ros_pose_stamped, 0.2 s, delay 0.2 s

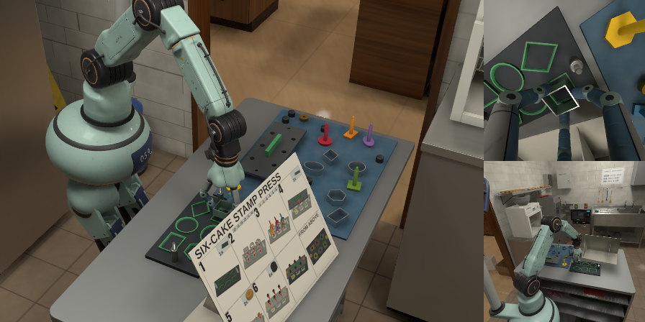R 448 -270 55, -1 -2 -100, 94 34 -1, 40, tips 0 -32 146, 19 11 144, -27 16 146. Base. Camera 869 -1511 1211, -23 76 -61, 95 30 2
pose: {position: {x: 0.4485, y: -0.2696, z: 0.0545}, orientation: {x: 0.576, y: 0.817, z: -0.009, w: 0.003}}
gripper: {position: 0.0404}
thumb: {thumb_x: 0.0000, thumb_y: -0.0318, thumb_z: 0.1465}
index: {index_x: 0.0189, index_y: 0.0106, index_z: 0.1442}
middle: {middle_x: -0.0268, middle_y: 0.0158, middle_z: 0.1462}
base: {forward: 0.0000, left: 0.0000, turn_left: 0.000}

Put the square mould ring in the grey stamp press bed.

pose: {position: {x: 0.4479, y: -0.2700, z: 0.0441}, orientation: {x: 0.571, y: 0.821, z: -0.010, w: 0.001}}
gripper: {position: 0.0257}
thumb: {thumb_x: 0.0000, thumb_y: -0.0215, thumb_z: 0.1434}
index: {index_x: 0.0179, index_y: 0.0087, index_z: 0.1442}
middle: {middle_x: -0.0180, middle_y: 0.0050, middle_z: 0.1422}
base: {forward: 0.0001, left: 0.0002, turn_left: 0.000}
